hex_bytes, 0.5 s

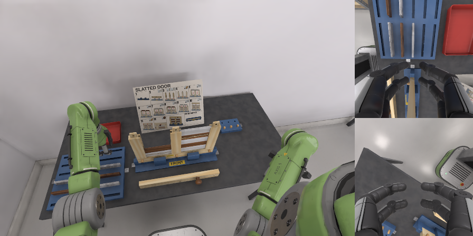R 417 715 258, 11 99 -4, -72 6 -69, 25, tips 18 -20 131, 18 20 131, -18 20 130, -18 -20 131. L -330 692 369, -1 100 1, -15 -1 99, 20, tips 18 18 147, 18 -18 146, -18 -18 147, -18 18 147. Base. Head -9 52. Camera 1634, 0 78 62, 100 0 0

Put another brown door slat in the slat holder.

800800800800800800CE180080080080080080080080080080080080057880F2DE8047F37E0D6A800800800800800800800800800800800800800800800800800
